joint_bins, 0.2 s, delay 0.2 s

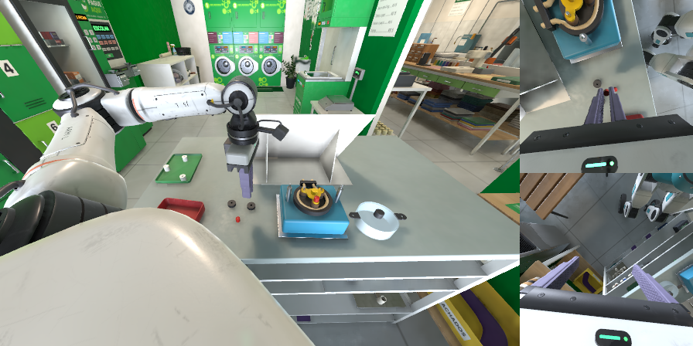R joints -27 125 50 99 -56 100 -145, 397 -333 1138, 0 0 -100, 0 100 0, 128. L joints 122 81 -111 126 -80 95 -8, 339 350 972, 1 0 -100, -79 -61 0, 13. Torso joints 344. Base. Head 48 39. Camera 127 64 1324, 52 58 -63, 74 -67 0

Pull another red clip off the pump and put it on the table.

128 129 128 127 128 129 128 255 125 157 113 138 106 123 111 16 127 128 128 128 128 128
